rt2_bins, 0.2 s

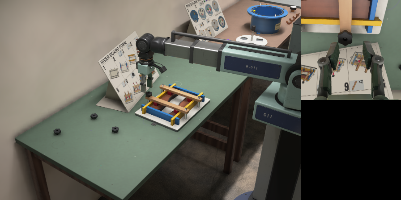R 181 -645 120, 0 0 -100, 100 8 0, 43. Base. Camera 1364 266 994, -67 -51 -54, -59 80 -1

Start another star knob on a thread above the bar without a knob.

0 158 121 133 128 128 156 127 128 128 128
